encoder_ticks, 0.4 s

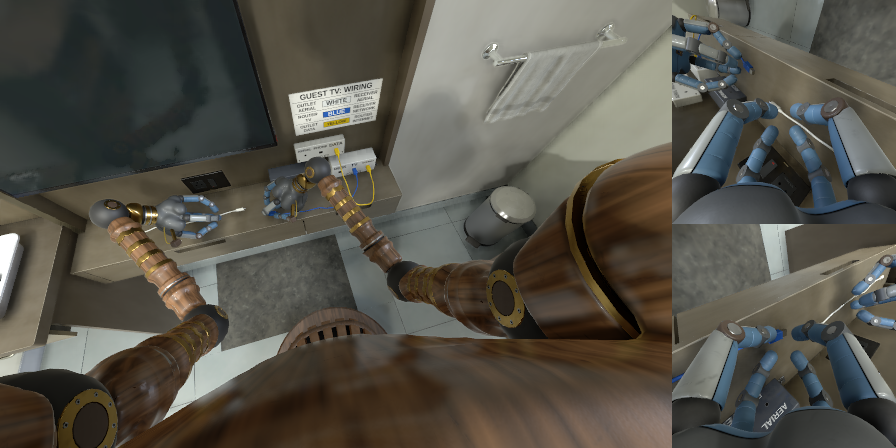R joints 14 12 -36 95 40 -80 -8, 626 92 44, 13 64 -76, 80 38 46, 38, tips 0 -29 179, 29 0 179, 0 29 179, -28 0 179. L joints 11 15 21 91 42 -113 -46, 630 304 68, 18 -68 -71, -81 30 -50, 32, tips 0 26 179, 25 0 178, 0 -26 179, -26 0 179. Torso joints 376. Base. Camera 97 -15 870, 44 -12 -89, -26 -97 0
2207,2183,1637,3134,2504,1136,1953,38,0,-29,179,29,0,179,0,29,179,-28,0,179,2168,2217,2283,3089,2524,764,1526,32,0,26,179,25,0,178,0,-26,179,-26,0,179,376,0,0,2048

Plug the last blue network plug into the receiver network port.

2195,2187,1633,3107,2502,1167,1950,37,0,-28,179,28,0,179,0,27,179,-27,0,179,2168,2217,2283,3089,2524,764,1525,33,0,26,179,26,0,179,0,-26,178,-25,0,178,376,0,0,2048
